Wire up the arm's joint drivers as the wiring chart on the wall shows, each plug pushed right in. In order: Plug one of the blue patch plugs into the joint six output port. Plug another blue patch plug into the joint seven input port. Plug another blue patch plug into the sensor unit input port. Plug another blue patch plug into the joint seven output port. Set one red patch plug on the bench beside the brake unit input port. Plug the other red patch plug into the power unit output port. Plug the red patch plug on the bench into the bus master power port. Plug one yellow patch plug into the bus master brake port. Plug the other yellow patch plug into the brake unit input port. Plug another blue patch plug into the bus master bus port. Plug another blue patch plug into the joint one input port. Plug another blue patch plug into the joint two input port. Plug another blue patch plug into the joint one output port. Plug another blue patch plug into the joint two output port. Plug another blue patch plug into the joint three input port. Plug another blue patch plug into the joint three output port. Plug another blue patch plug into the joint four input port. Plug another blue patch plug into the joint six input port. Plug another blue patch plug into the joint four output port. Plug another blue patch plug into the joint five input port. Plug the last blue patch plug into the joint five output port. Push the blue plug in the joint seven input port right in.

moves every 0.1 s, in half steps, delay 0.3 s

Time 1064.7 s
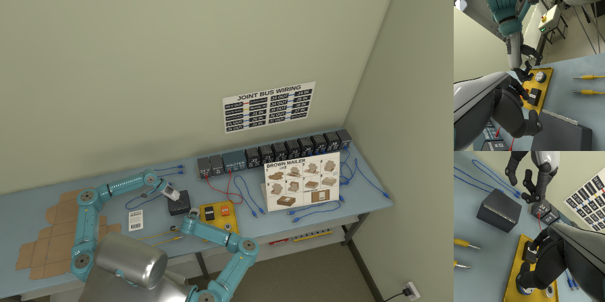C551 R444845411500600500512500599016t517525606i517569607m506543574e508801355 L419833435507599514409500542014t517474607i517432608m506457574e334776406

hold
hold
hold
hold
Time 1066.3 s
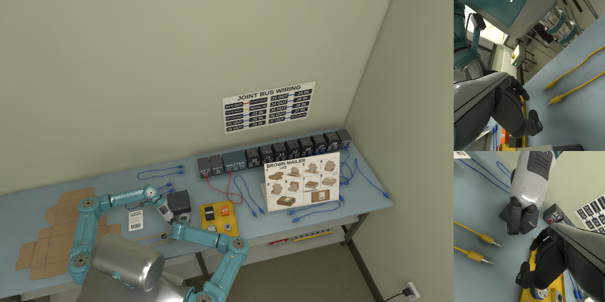C551 R433852408510600500499500600016t517525606i517569607m506543574e498804357 L414853418526596515451500587014t517474607i517432608m506457574e332789403

R496504499
R498502499
L499500502499500502500
hold
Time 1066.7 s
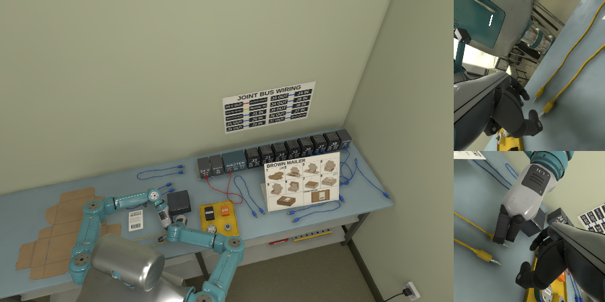C551 R430854407513599501494500600016t517525606i517569607m506543574e495805358 L413860414533594508475500597014t517474607i517432608m506457574e335793403

L500500500
L501502498
L501510498
L500520497
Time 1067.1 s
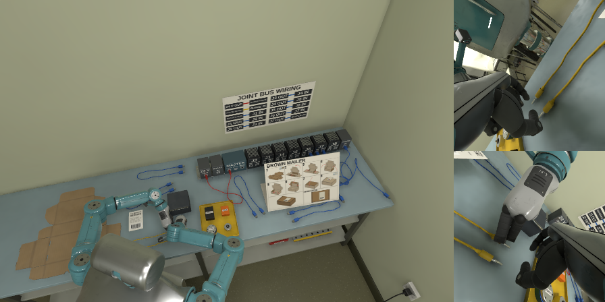C551 R429855406514599500494500600016t517525606i517569607m506543574e494805358 L413860414532594508476500597014t517474607i517432608m506457574e336794403

L501532496501498498500
L502542494e505512496
L502542494500498500500e510514497
L502536497
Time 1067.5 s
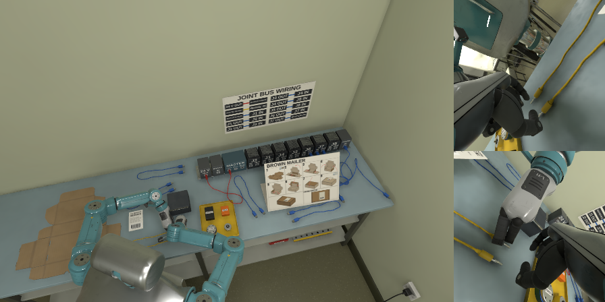C551 R429855406514599500494500600016t517525606i517569607m506543574e494805358 L413862413532594508476500597014t517474607i517432608m506457574e336795403

L501530498
L500522500
L498516499
L500510500
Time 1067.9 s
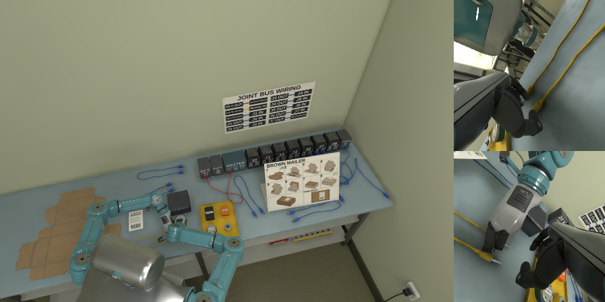C551 R430855406514599500494500600016t517525606i517569607m506543574e494805358 L414870412532594508474500597014t517474607i517432608m506457574e338798402

L500506500
hold
hold
L500500500t500497499i500503500
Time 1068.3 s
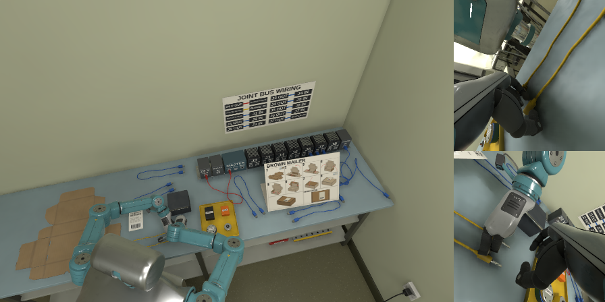C551 R429855406514599500494500600016t517525606i517569607m506543574e494805358 L413874412532594508474500597014t517474607i517432608m506457574e339800401

Lt500495499i500505500
hold
Lt500497500i500505500
Li500505500
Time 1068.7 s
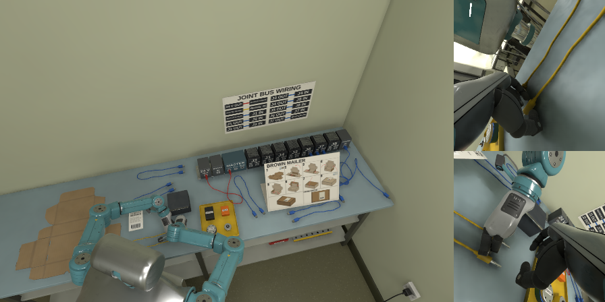C551 R430855406514599500494500600016t517525606i517569607m506543574e494805358 L414874412532594508474500597013t517473607i517433608m506457574e339800401

Lt500499500i500505500
Lt500498500i500505500
Lt500497500i500505500
Lt500499499i500501499
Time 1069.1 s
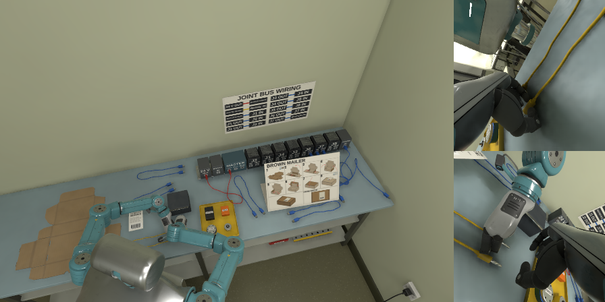C551 R429855406514599500494500600016t517525606i517569607m506543574e494805358 L414874412532594508474500597006t517469606i518439608m506457574e339800401

Lt501495497i501505497m500500498
Lt501491495i502508494m500500497
Li502508495m500500497
Lt500496498i501505497m500500497
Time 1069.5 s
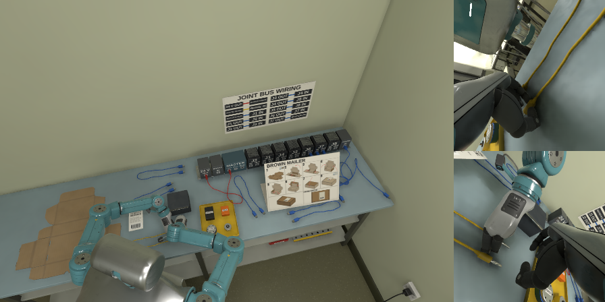C551 R429855406514599500494500600016t517525606i517569607m506543574e494805358 L414874412532594509474500597003t517468607i518442608m506457574e339800401

L500496500t500498499i500504498m500500497
L500488500m500500497
L496478499m500500497
L491470499m500500497
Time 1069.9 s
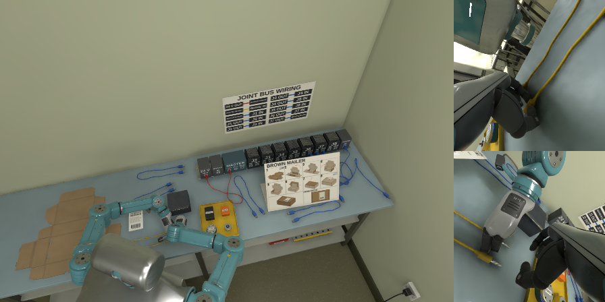C551 R429855406514599500494500600016t517525606i517569607m506543574e494805358 L414874412532594509474500597002t518466606i519442607m506457571e339800401

R494502498501498498500 L478462497
R488504496502496494500 L463458496m500500497
R474508489501490488500 L449458503e450468494
R458514483503486482500 L440462512
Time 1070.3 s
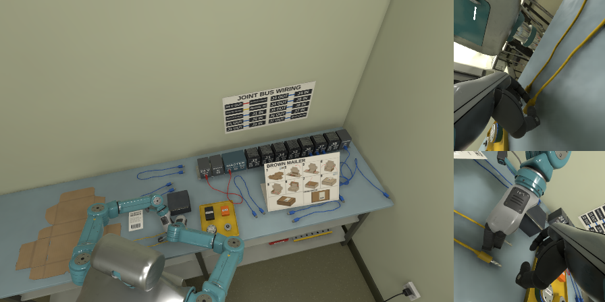C551 R430855406514599500494500600016t517525606i517569607m506543574e494805358 L413870412532594509474500597002t518466606i518442608m507457567e337798401

R449518479502482480500 L443470518m500499498
R450518477502482480500 L453480521500500497500
R461514482503484485500 L467486519
R474510489504488491500 L481492513
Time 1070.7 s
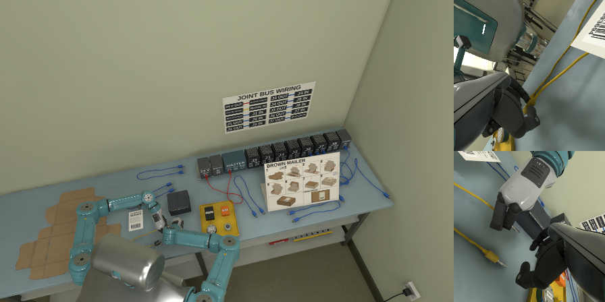C551 R424856404521598503488500599016t517525606i517569607m506543574e488805360 L403861413532594509474500597002t518466606i518442608m507457565e327792400

R489506495 L491496509
hold
L500500500
R498500499
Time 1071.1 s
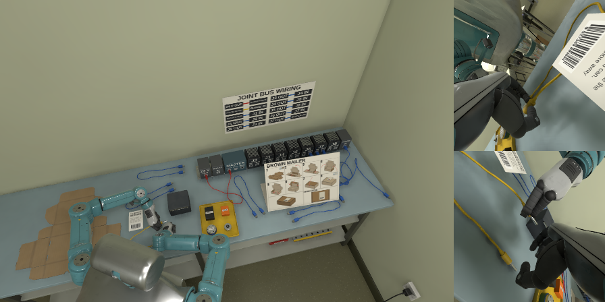C551 R416859401532594508476499597016t517525606i517569607m506543574e479806362 L395858416534594509474500597002t518466606i518442608m507456563e322791398

R498502499
R498510499498502499500e496516492
R497518498498504499500e492526487
R494532498500506500500e487536481
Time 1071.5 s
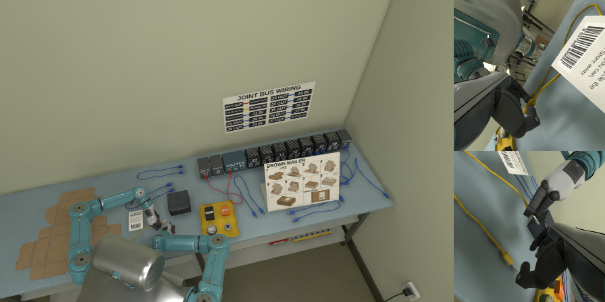C551 R416860401532594509476499597016t517525606i517569607m506543574e479806362 L395858417534594509474500597002t518466606i518442608m507456563e322790398

R492542497500508500500e481544475
R494542498e484544471
R496536499500504500500e487538474
R498530499e492530477
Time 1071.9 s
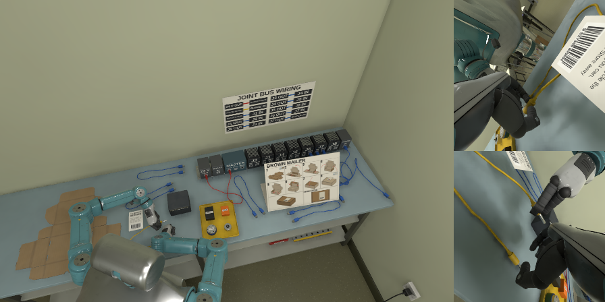C551 R415865400533594507479500598016t517525606i517569607m506543574e477811359 L395858417533594509474500597002t518466606i518442608m507456563e322791398

R500524500e495524482
R500516500e498518486
R500510500e498514489
Re499508492
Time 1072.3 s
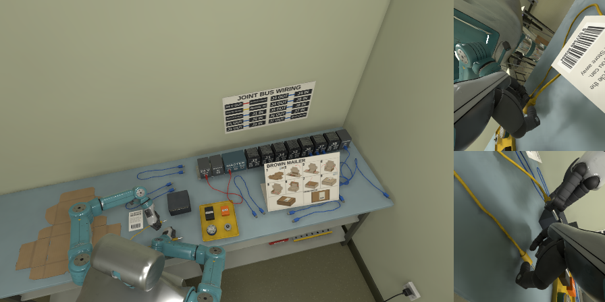C551 R414872400533594506482501598016t517525606i517569607m506543574e474819354 L395858417533594509474500597002t518466606i518442608m507456563e322791398

hold
hold
hold
Rt500505500i500496501
